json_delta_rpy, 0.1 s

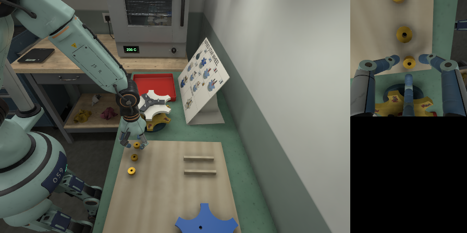R 396 101 40, 0 0 -100, -78 62 0, 46, tips 0 -29 146, 27 16 147, -28 16 146. Base. Camera 539 -347 631, 2 72 -70, 100 0 3

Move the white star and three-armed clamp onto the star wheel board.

{"arm": {"position": {"x": 1.0, "y": 1.1, "z": 21.8}, "rotation": {"roll": 0.0, "pitch": -0.1, "yaw": -10.0}, "grip": 0.23, "thumb": {"thumb_x": 0.0, "thumb_y": -10.3, "thumb_z": 4.6}, "index": {"index_x": 11.8, "index_y": 7.3, "index_z": 5.8}, "middle": {"middle_x": -11.1, "middle_y": 6.4, "middle_z": 4.7}}}
